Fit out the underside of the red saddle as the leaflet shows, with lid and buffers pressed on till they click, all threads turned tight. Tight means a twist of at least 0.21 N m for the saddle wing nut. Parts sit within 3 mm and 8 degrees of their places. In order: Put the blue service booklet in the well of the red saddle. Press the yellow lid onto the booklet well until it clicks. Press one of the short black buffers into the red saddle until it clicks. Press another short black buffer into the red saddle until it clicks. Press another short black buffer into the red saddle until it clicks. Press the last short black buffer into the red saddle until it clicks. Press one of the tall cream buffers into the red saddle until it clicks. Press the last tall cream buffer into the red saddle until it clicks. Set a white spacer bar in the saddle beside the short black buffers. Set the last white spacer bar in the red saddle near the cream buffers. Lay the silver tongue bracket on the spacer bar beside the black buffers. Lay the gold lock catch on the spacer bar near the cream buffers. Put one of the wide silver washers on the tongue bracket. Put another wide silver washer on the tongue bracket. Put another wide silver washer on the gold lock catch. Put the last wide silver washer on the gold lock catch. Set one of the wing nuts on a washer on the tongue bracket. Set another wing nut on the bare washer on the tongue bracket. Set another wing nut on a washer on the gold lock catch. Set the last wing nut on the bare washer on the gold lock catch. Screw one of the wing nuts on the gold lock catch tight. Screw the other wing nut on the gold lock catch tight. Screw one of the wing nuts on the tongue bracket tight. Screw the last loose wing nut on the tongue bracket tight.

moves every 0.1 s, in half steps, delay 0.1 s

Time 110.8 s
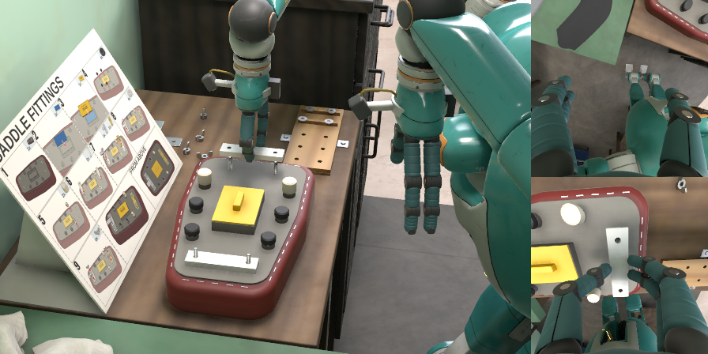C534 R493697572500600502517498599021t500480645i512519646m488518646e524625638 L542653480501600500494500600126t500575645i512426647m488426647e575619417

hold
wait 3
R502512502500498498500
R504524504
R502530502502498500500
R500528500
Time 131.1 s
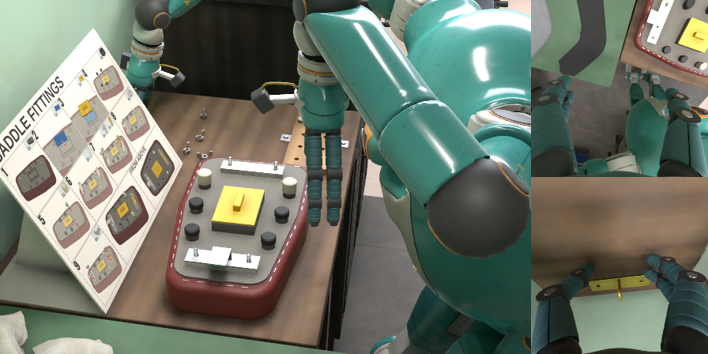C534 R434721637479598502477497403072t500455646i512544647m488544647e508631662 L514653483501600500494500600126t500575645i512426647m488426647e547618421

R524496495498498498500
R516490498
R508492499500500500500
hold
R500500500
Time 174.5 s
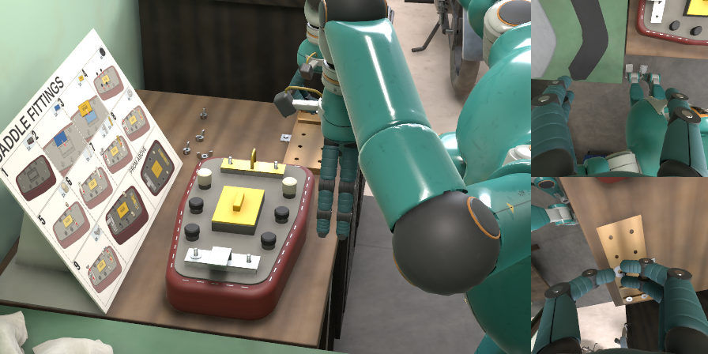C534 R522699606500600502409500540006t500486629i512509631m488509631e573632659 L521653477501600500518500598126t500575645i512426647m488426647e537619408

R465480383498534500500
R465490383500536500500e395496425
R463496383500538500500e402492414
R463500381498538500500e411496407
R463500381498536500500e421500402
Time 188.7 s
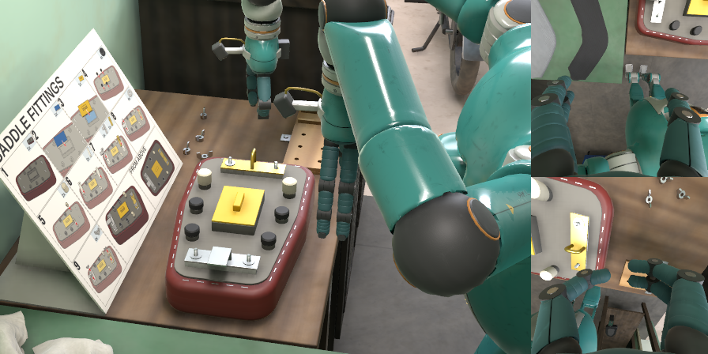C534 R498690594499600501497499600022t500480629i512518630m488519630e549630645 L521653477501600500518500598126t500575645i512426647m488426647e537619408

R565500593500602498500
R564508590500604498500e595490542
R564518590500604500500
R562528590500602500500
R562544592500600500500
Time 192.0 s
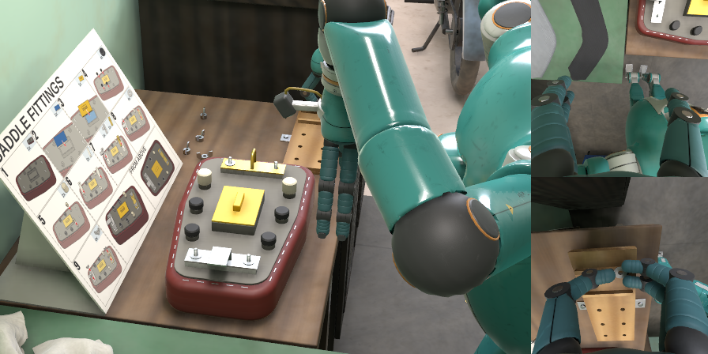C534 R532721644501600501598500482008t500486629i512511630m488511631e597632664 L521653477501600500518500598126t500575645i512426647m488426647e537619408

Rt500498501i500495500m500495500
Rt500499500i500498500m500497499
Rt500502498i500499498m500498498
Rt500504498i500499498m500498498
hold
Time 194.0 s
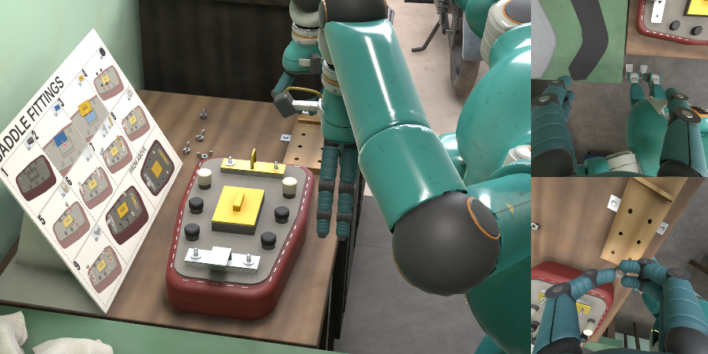C534 R516698602500600501595499532005t500486629i512508631m488509631e569629657 L521653477501600500518500598126t500575645i512426647m488426647e537619408

R455500386498464500500e400502433
R460508396498470500500e412502429
R464512407500474500500e424508432
R472514431500482500500e446510448
R481514456498490500500
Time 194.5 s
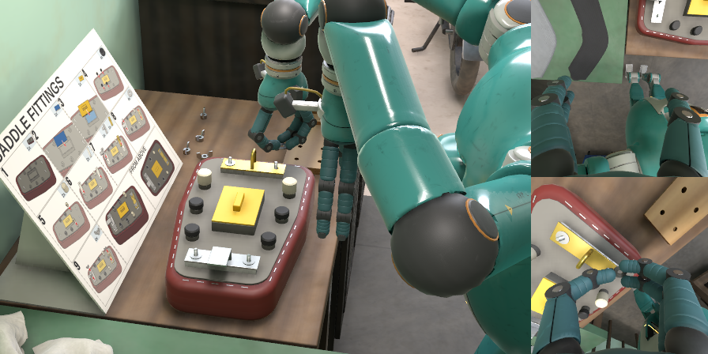C534 R505700574501600502581498559005t500486629i512508631m488509631e543631639 L521653477501600500518500598126t500575645i512426647m488426647e537619408

R492510479
hold
hold
hold
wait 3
R498508502
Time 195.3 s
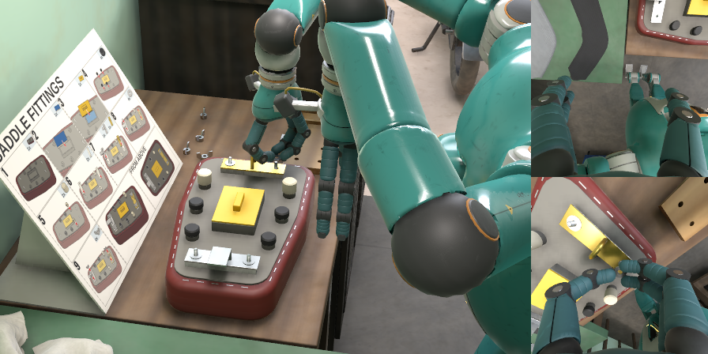C534 R503701570501600501579499561005t500486629i512508631m488509631e539632635 L521653477501600500518500598126t500575645i512426647m488426647e537619408

R498514504500500502500
R498516504
R500516502
R500518500
R500516500
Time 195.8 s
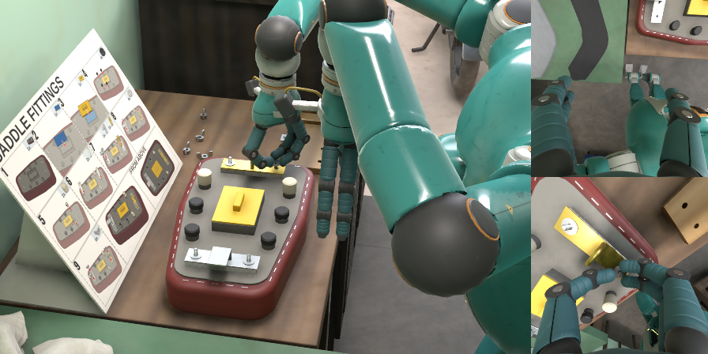C534 R503705570500600501579500561005t500486630i512508631m488509631e538634635 L521653477501600500518500598126t500575645i512426647m488426647e537619408

R500510500
hold
hold
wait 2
Rt500502499i500499500m500499500
R500498500t500500501i500499500m500499500
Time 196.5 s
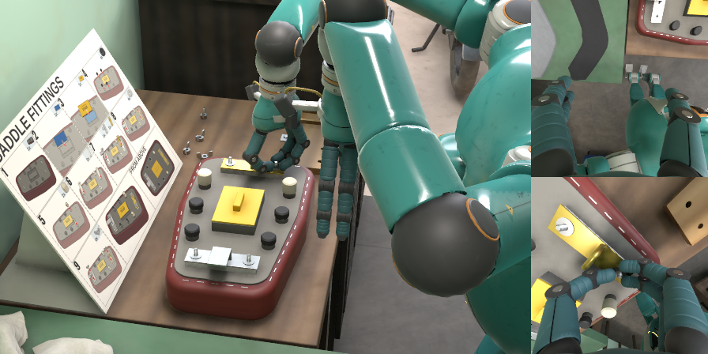C534 R503707570500600501579500561005t500486630i512508631m488509631e538635635 L521653477501600500518500598126t500575645i512426647m488426647e537619408

Rt500498500i500502500m500502500
R500496500t500497500i500503500m500503500
Rt500495500i500505500m500505500
R500494500t500493500i500510500m500509500
R500480500t500496500
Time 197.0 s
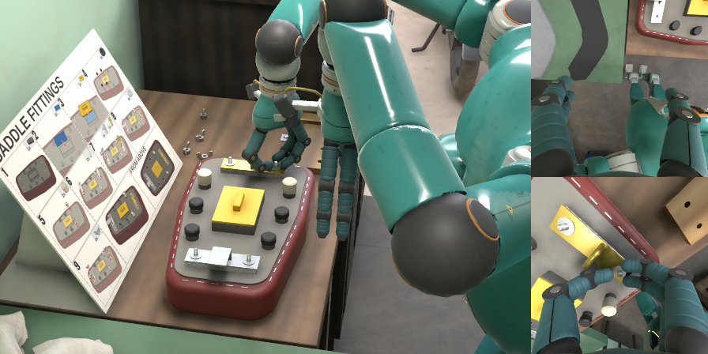C534 R503706570500600501579500561012t500483630i512511631m488512631e538635635 L521653477501600500518500598126t500575645i512426647m488426647e537619408

R500464500
R500472500
hold
hold
hold
hold
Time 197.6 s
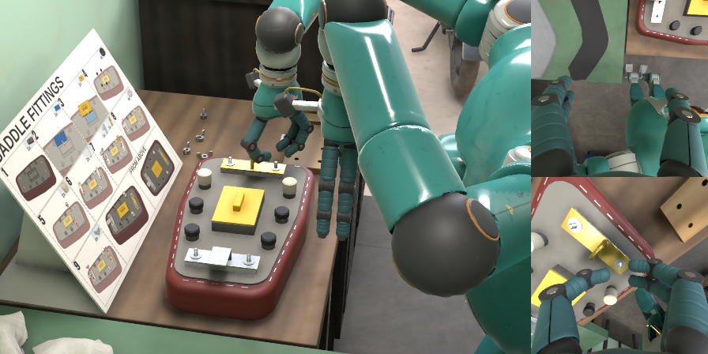C534 R503701570500600501579500561022t500480630i512519631m488519631e539632635 L521653477501600500518500598126t500575645i512426647m488426647e537619408

Rt500494506i500507506m500506506
Rt500478515i500523515m500523515
Rt500462517i500543517m500543517
Rt500454510i500547509m500548509
Rt500466502
Rt500480498i500517498m500517498
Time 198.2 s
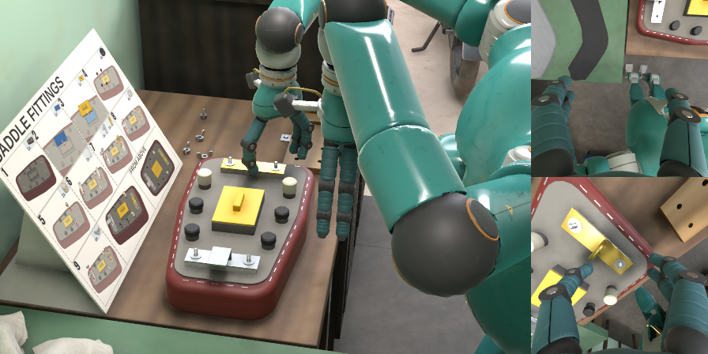C534 R503701570500600501579500561079t500453646i512548648m488548648e539632635 L521653477501600500518500598126t500575645i512426647m488426647e537619408

Rt500492498
hold
R498498502t500504500i500496500m500496500
R497482510500502500500t500512500i500488500m500488500
R496464519t500512500
R495458529500504498500t500510499i500490499m500490499
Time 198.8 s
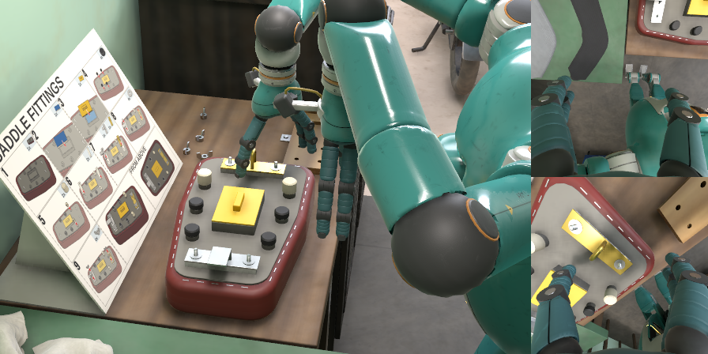C534 R503700571500600501579500561126t500428646i512571647m488571647e540632636 L521653477501600500518500598126t500575645i512426647m488426647e537619408

R494462537498508498500t500507499i500490499m500490499
R492462541498510498500t500505500i500489500m500489500
R492462541498510498500t500505500i500488500m500488500
R490462539498512498500t500506500i500488500m500487500
R490462539498512498500t500507500i500488500m500488500e526478515
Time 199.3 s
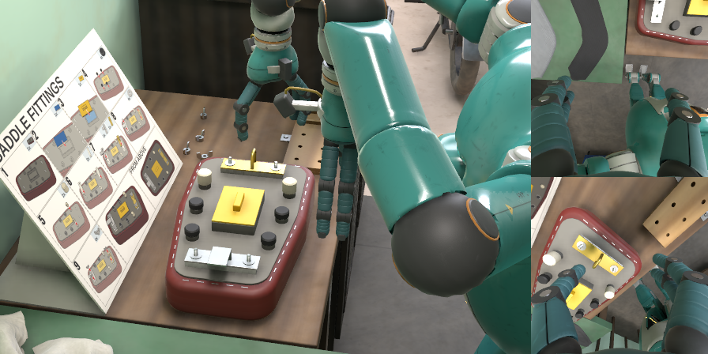C534 R501689581501600499584499555092t500443646i512552647m488552647e546628641 L521653477501600500518500598126t500575645i512426647m488426647e537619408

R492462541498512498500t500508500i500488500m500488500e524482513
R492462541498512498500t500509500i500488500m500488500
R492466541498514498500t500509500i500488500m500488500
R490466541498514498500t500509500i500495500m500495500
R482476540498514498500t500509500i500495500m500495500
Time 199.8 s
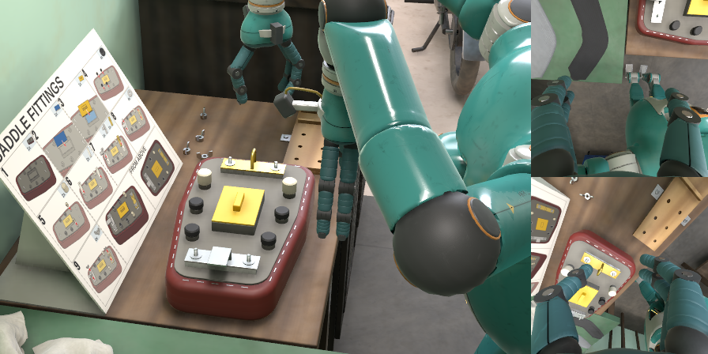C534 R499679592502600497590499544063t500454646i512534647m488534647e552624645 L521653477501600500518500598126t500575645i512426647m488426647e537619408

R476492537498516498500t500511500i500497500
R471516525498516500500t500501500i500499500m500499500
R466534516498514500500t500509498i500491498m500491498
R465544508496514498500t500504500i500499500m500499500
R467544508496514498500t500505500
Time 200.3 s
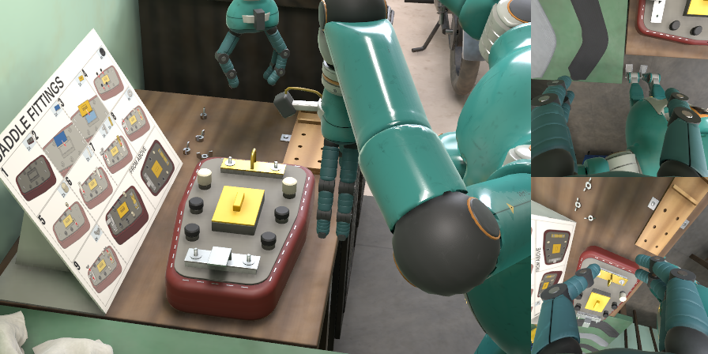C534 R493678599503600494595499533050t500464646i512530647m488530647e552626646 L521653477501600500518500598126t500575645i512426647m488426647e537619408

R469544507498514500500t500506499i500497500m500497500
R469544509498514500500t500502500i500502500m500502500
R469546509498514500500
R469546509498514500500
R469546507496514500500
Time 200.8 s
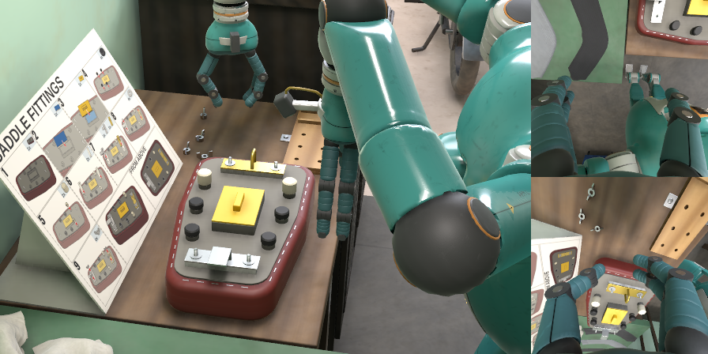C534 R483691602503600491598499519040t500471645i512528646m488528646e547632644 L521653477501600500518500598126t500575645i512426647m488426647e537619408

R469546507496512500500e483518490
R469544509498510500500
R469544507498510500500
R469544509498510502500
R471546509498508502500
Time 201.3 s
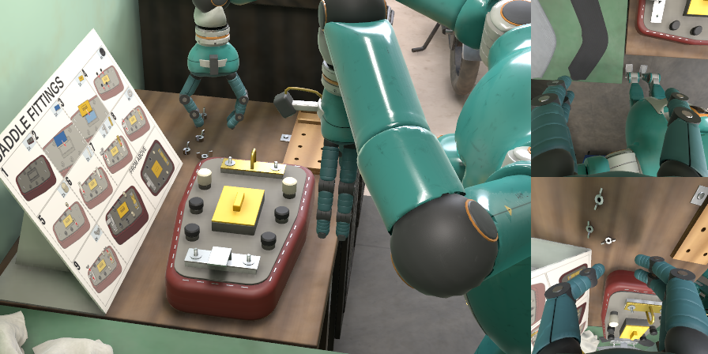C534 R475703604502599487600499508042t500470645i512529646m488529646e542638641 L521653477501600500518500598126t500575645i512426647m488426647e537619408

R479542506
R488538501500502500500
R494522501
R498506500
R500500500
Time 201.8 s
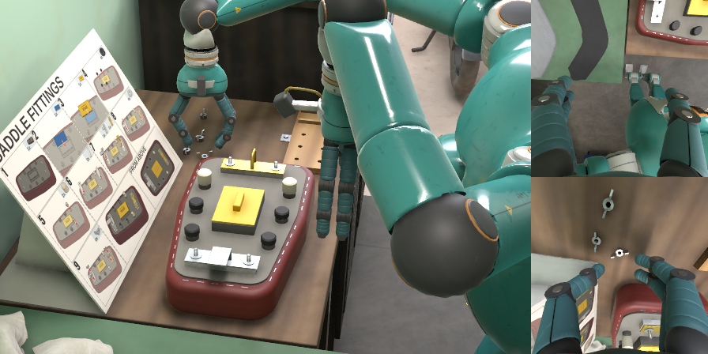C534 R470714605501599487600499504042t500470645i512529646m488529646e539644638 L521653477501600500518500598126t500575645i512426647m488426647e537619408

hold
hold
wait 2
R500518500500502500500
R502536500500504500500
R502542500
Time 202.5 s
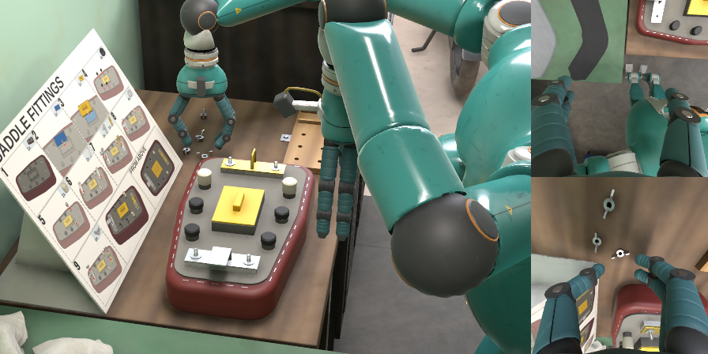C534 R470715605501599487600500503042t500470645i512529646m488529646e539644638 L521653477501600500518500598126t500575645i512426647m488426647e537619408

R500534498
R500520498
hold
Ri500500501
R500504500
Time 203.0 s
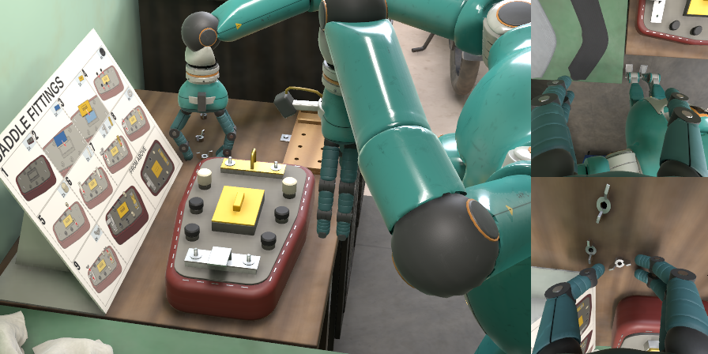C534 R470722605501599487600499502042t500470645i512529646m488529646e539648638 L521653477501600500518500598126t500575645i512426647m488426647e537619408

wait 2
R500500500500498502500t500508500i500493500m500492500
R500496500500496502500t500511500i500489500m500489500
R498496500500496500500t500510500i500489500m500489500
R498496500t500503500i500498500m500498500
Rt500503499i500498499m500500499
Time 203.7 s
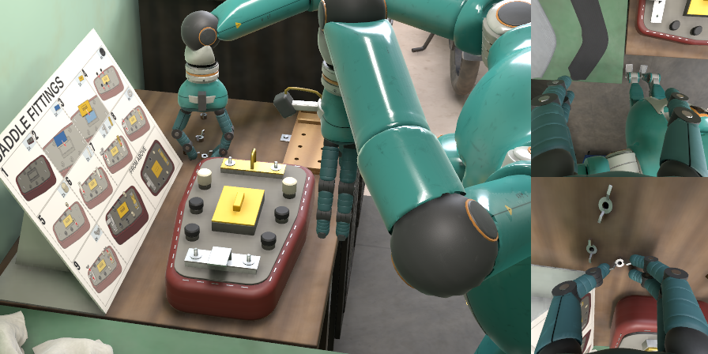C534 R470721605501599487600499504025t500478646i512522647m488519646e538647638 L521653477501600500518500598126t500575645i512426647m488426647e537619408

Rt500505498i500495498m500498499
Ri500494499
hold
R500496500t500504499i500494499
R502474496
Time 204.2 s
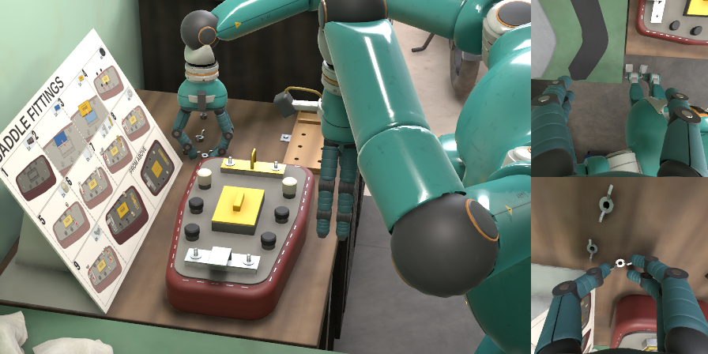C534 R470721605501599487600499504024t500480645i512523647m488518645e538647638 L521653477501600500518500598126t500575645i512426647m488426647e537619408

R503446490498498500500
R509422469498492500500
R514410444500486500500
R517414420500482500500
R522424403500480500500e484456468
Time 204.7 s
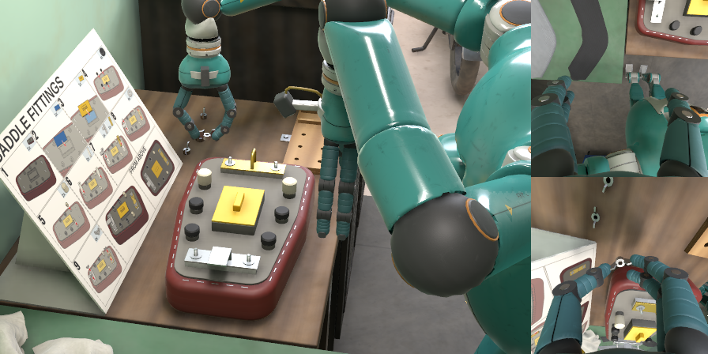C534 R472703596501599487599500511023t500480645i512523647m488517645e539640637 L521653477501600500518500598126t500575645i512426647m488426647e537619408

R524440393500476498500
R526452387500474498500
R527472382500472498500
R527478380500470500500
R527488378498470500500
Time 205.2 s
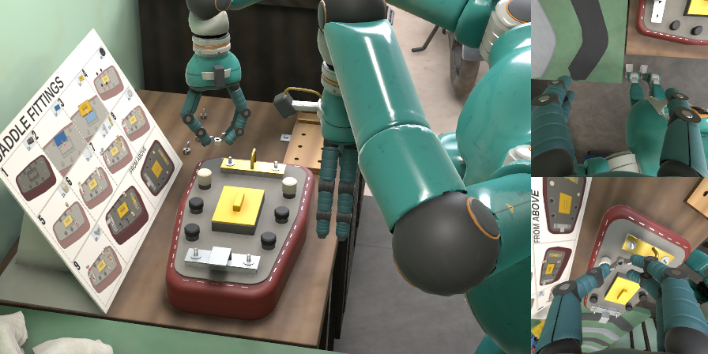C534 R478690570505599488595499532023t500480645i512523647m488517645e533632626 L521653477501600500518500598126t500575645i512426647m488426647e537619408

R529496376498470500500
R529500376498472500500
R527500376498474500500
R527504378500474500500e478496406
R529510378500476500500
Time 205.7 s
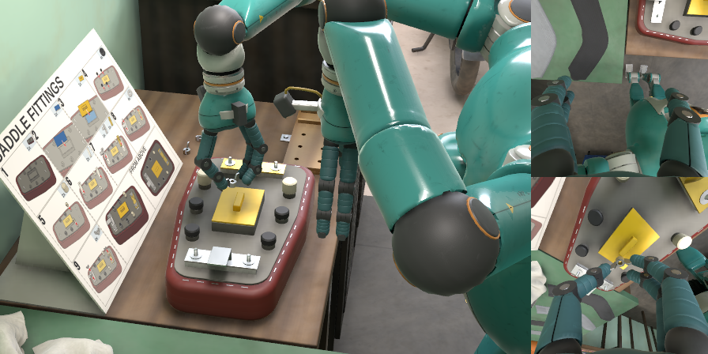C534 R487689533509599489581500558023t500480645i512523647m488517645e524631605 L521653477501600500518500598126t500575645i512426647m488426647e537619408

R526518388498480500500
R522526403498484500500
R516528430500490500500
R511524455500494500500
R504514479
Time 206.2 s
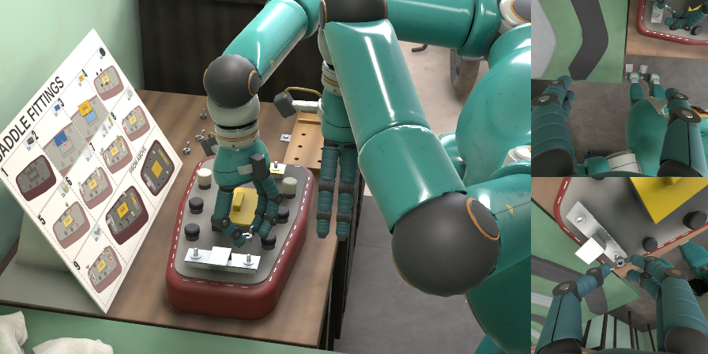C534 R493695508511599491572499570023t500480645i512523647m488517645e521634582 L521653477501600500518500598126t500575645i512426647m488426647e537619408

Rt500503500i500493498
hold
R500500500
hold
hold
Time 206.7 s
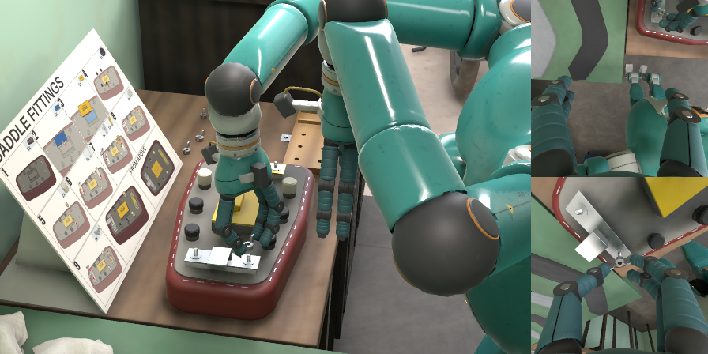C534 R493696506510599490571499570024t500479646i512522647m488517645e521635579 L521653477501600500518500598126t500575645i512426647m488426647e537619408

hold
R500508498504500500500
R500518496508500501500
R500524496
R500522500
R500514502
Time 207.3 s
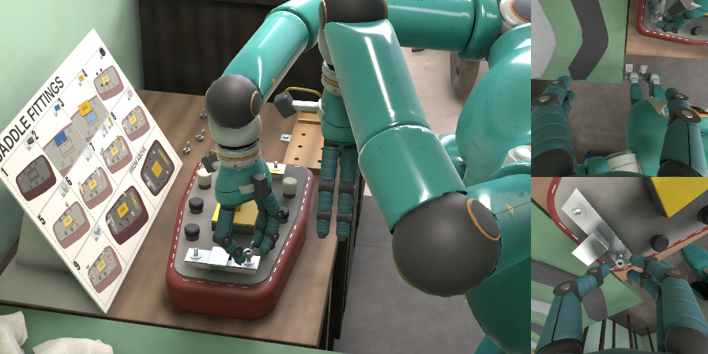C534 R493699506510599494571497570024t500479646i512522647m488517645e521636577 L521653477501600500518500598126t500575645i512426647m488426647e537619408

hold
R500500500502500500500
hold
hold
hold
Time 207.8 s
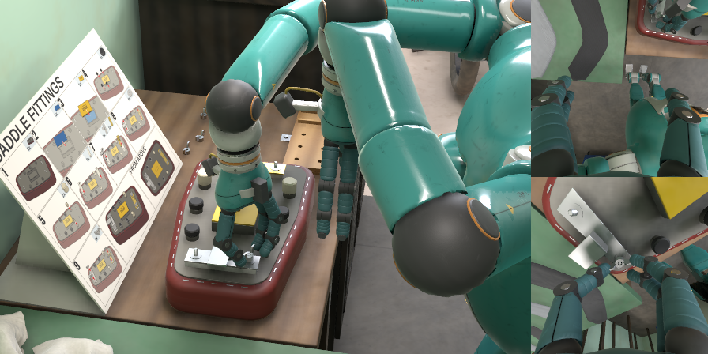C534 R493701506510599494571497570024t500479646i512522647m488517645e521637576 L521653477501600500518500598126t500575645i512426647m488426647e537619408

Rt500502499i500497499
R498498500t500501500i500500501
Rt500498500i500502500m500502500
R500496500t500497500i500503500m500503500
Rt500496500i500503499m500505500
R500494502t500492500i500507500m500509501
R498480514500502500500i500504500m500508501
